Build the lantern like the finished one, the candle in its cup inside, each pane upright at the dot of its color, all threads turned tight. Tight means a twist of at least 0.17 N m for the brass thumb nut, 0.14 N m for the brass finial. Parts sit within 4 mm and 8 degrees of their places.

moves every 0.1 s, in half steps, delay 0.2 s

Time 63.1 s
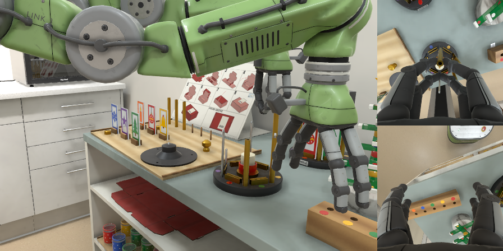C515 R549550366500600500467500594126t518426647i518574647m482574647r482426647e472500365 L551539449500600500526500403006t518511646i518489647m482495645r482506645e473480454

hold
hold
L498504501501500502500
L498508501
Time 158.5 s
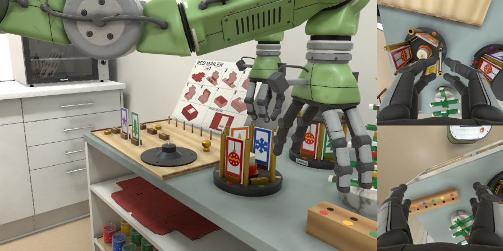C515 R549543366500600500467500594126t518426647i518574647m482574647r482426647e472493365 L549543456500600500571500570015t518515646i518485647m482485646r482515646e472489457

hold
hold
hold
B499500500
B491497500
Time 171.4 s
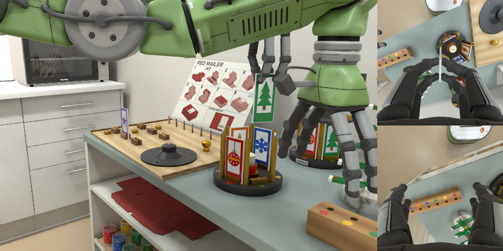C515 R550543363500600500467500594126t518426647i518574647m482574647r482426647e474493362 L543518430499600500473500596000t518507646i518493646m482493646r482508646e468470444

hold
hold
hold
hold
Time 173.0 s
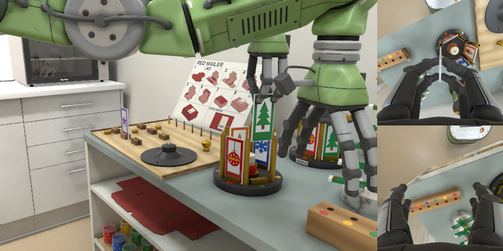C515 R550543363500600500467500594126t518426647i518574647m482574647r482426647e474493362 L543531431500600500473500596000t518507646i518493646m482493646r482508646e467477444

L496570501
L496554501
L498536501
L498522501
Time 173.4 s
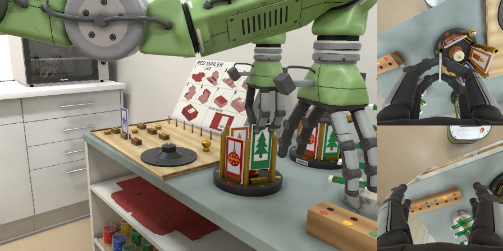C515 R550543363500600500467500594126t518426647i518574647m482574647r482426647e474493362 L543548431500600500473500596000t518507646i518493646m482493646r482508646e467486445

L497514503
L496512501
L498512501
L498512501
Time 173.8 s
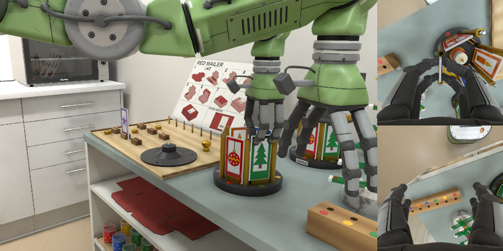C515 R550543363500600500467500594126t518426647i518574647m482574647r482426647e474493362 L543553431500600500473500596000t518507646i518493646m482493646r482508646e466489445

L496508501
hold
hold
hold
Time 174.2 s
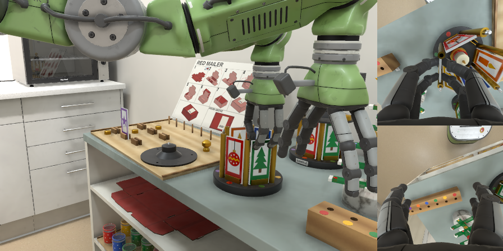C515 R550543363500600500467500594126t518426647i518574647m482574647r482426647e474493362 L543556431501600500473500596000t518507646i518493646m482493646r482508646e466490445

hold
hold
L498498501
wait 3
Lt500493497i500509497m500509496r500490496
Lt500499500i500501500m500501500r500499500
Lt500501500i500499500m500499500r500501500
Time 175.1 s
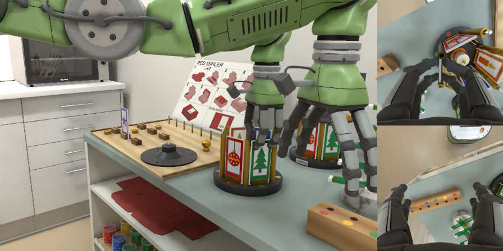C515 R550543363500600500467500594126t518426647i518574647m482574647r482426647e474493362 L543556431501600500473500596000t518507646i518493646m482493646r482508646e466490445

Lt500502500i500499500m500499500r500502500
Lt500502499i500498499m500498499r500502499
Lt500503499i500498499m500498499r500502499
Lt500505500i500494500m500494500r500505500
hold
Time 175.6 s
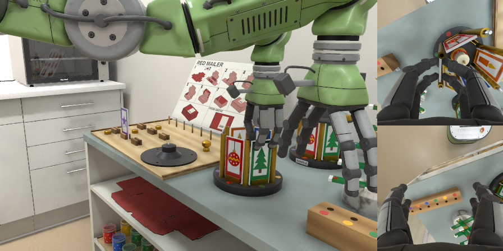C515 R550543363500600500467500594126t518426647i518574647m482574647r482426647e474493362 L543556431501600500473500596004t518510646i518491647m482491646r482510646e466490445

hold
Li500498500
L498490501t500501500
L498474501
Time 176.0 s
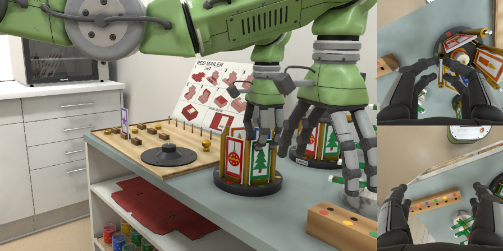C515 R550543363500600500467500594126t518426647i518574647m482574647r482426647e474493362 L543556431501600500473500596013t518515646i518485647m482485646r482514646e466490445

L498460501
L496452501501500502500r500501500
L496454501
L497462503
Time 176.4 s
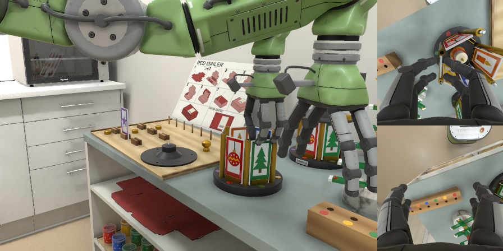C515 R550543363500600500467500594126t518426647i518574647m482574647r482426647e474493362 L543551431501600500473500596015t518515646i518485647m482485646r482515646e466488444

L497476503
hold
hold
hold
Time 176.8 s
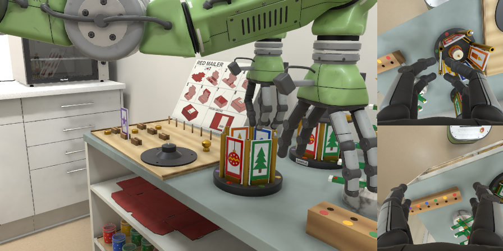C515 R550543363500600500467500594126t518426647i518574647m482574647r482426647e474493362 L543543431500600500473500596015t518515646i518485647m482485646r482516646e467484444

B496499500
B485495500
B471490501
B465488501
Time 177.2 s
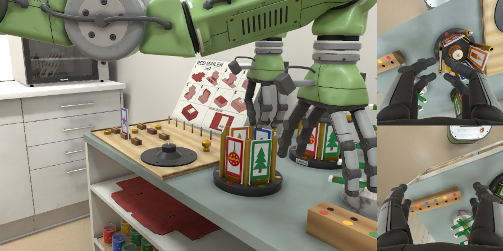C515 R550543363500600500467500594126t518426647i518574647m482574647r482426647e473493362 L543543431500600500473500596015t518515646i518485647m482485646r482516646e467484444

B469490500
L492494494 B482494500
hold
hold
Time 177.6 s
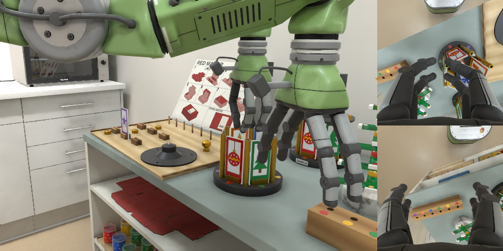C515 R538542354500600500467500594126t518426647i518574647m482574647r482426647e462493353 L531542422500600500473500596015t518515646i518485647m482485646r482516646e455484436

hold
hold
hold
hold
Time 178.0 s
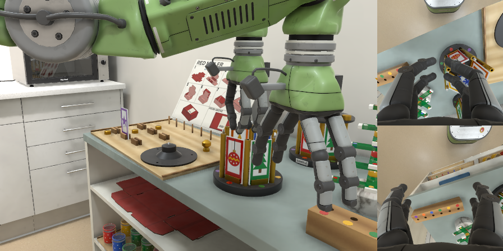C515 R539543355499600500466500594126t518426647i518574647m482574647r482426647e462493353 L532543422500600500473500596015t518515646i518485647m482485646r482516646e455484435

hold
hold
hold
R504502507 L492502521
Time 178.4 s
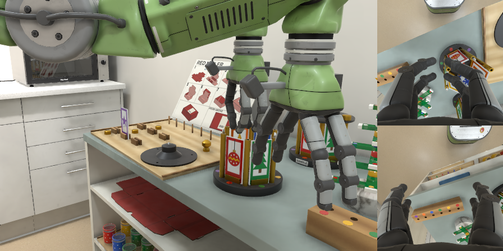C515 R537542354500600500467500594126t518426647i518574647m482574647r482426647e461493352 L530542421500600500473500596015t518515646i518485647m482485646r482516646e454484435

L474500537500502500500
R494496500 L453496557500506500500
L436492572500510500500
L429492581500518500500
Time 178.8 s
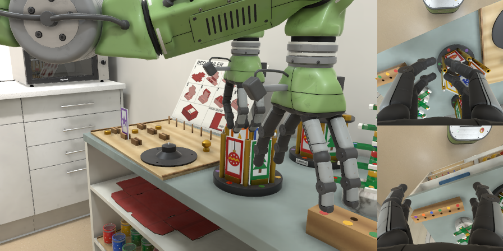C515 R538543354499600500467500594126t518426647i518574647m482574647r482426647e462493353 L529543425500600500474500596015t518515646i518485647m482485646r482516646e452485437

L428494587500524500500
L433496590501530502500
L435498589501534502500
L433498588501534502500
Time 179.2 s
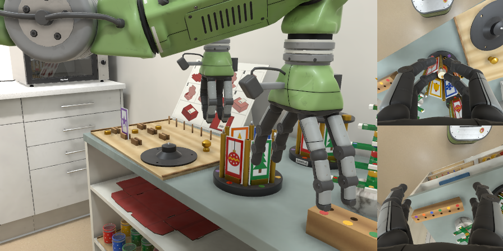C515 R537542354500600500467500594126t518426647i518574647m482574647r482426647e461493352 L515542442501600500486500599015t518515646i518485647m482485646r482516646e438490444

L431496588501534502500
L428496587503534501500
Re502498499 L428496587503534501500e459520515
L430496586501534502500
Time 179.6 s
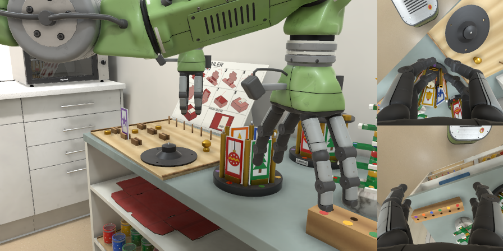C515 R538543354500600500467500594126t518426647i518574647m482574647r482426647e462493352 L501541461501600499511501599015t518515646i518485647m482485646r482516646e425494449

L433496588501536502500
L433496588501536502500
L433498588501534502500
L431496588503534501500
